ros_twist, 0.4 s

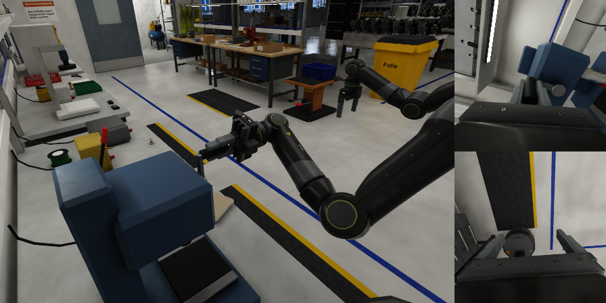R 644 -233 1097, 0 0 -100, 0 -100 0, 110. L 472 639 1270, 0 100 0, 24 0 -97, 24. Camera 3 912 1578, 72 -49 -50, -58 -81 -4

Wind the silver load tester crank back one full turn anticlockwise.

right_twist: {linear: {x: -0.005, y: 0.001, z: 0.001}, angular: {x: 0.00, y: 0.00, z: 0.00}}
right_gripper: {position: 0.110}
left_twist: {linear: {x: -0.008, y: -0.107, z: 0.004}, angular: {x: 0.00, y: -0.01, z: 0.00}}
left_gripper: {position: 0.075}
